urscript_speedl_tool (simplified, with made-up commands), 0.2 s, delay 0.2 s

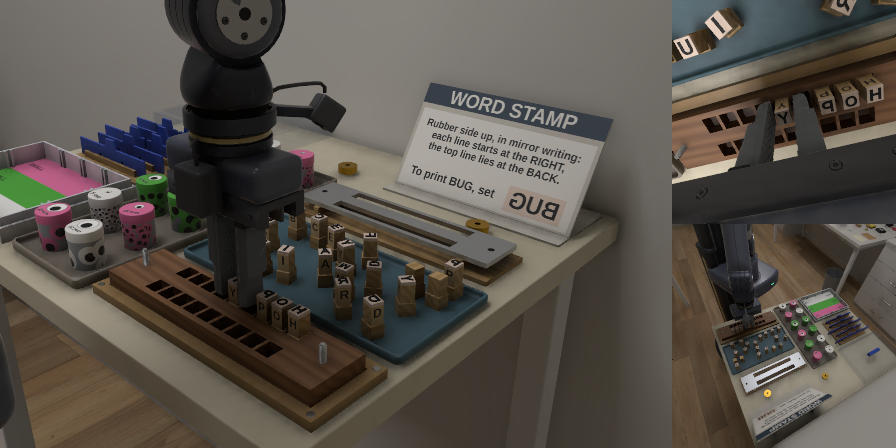R -79 293 520, 0 100 0, 74 0 -67, 19. Base. Camera 333, 0 41 91, 100 -1 0

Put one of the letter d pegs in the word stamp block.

speedl(in_tool([0.009, 0.013, -0.065, 0.02, -0.01, -0.39]), a=5)
rq_move(210)
set_base([0.000, 0.000, 0.00])
